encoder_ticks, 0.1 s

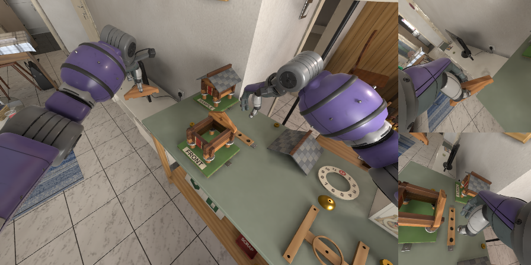R joints 73 42 -43 102 49 -78 23, 572 -181 201, 1 -1 -100, 95 30 1, 27, tips 15 25 124, 23 67 126, 6 68 126, -10 40 66. L joints 88 22 -40 60 24 -82 41, 703 246 220, 0 0 -100, -92 -39 0, 10, tips 15 -33 124, 23 -59 125, 6 -59 125, -11 -43 56. Torso joints 466. Base. Head 0 48. Camera 148 0 553, 67 0 -74, 0 -100 0
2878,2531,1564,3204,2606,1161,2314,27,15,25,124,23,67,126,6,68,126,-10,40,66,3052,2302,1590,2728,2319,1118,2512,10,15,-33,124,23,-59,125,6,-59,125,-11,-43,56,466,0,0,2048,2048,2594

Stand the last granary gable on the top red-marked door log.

2833,2611,1604,3175,2708,1234,2173,27,15,25,124,23,67,126,6,68,126,-10,40,66,3052,2302,1590,2728,2319,1118,2512,0,16,-54,117,22,-50,122,5,-46,118,-11,-43,56,466,0,0,2048,2047,2593
